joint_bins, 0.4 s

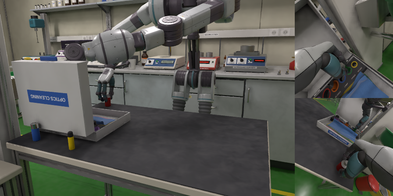R joints -20 66 -4 131 21 -52 53, 417 -376 51, 1 0 -100, 100 -1 1, 37, tips 22 29 153, 30 86 154, 6 86 154. L joints 79 -21 -83 31 41 -50 44, 807 -387 92, 1 -1 -100, -94 35 -1, 14, tips 22 -39 153, 30 -73 154, 6 -75 154. Torso joints 551. Base. Camera 1510 387 377, -88 -41 -25, -42 91 -3

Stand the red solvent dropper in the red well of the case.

128 128 128 128 128 128 128 52 127 131 128 128 124 128 128 123 128 128 128 128 128 128 128 128 0 128 128 128 128 128 128 128 128 128 128 128 128 128
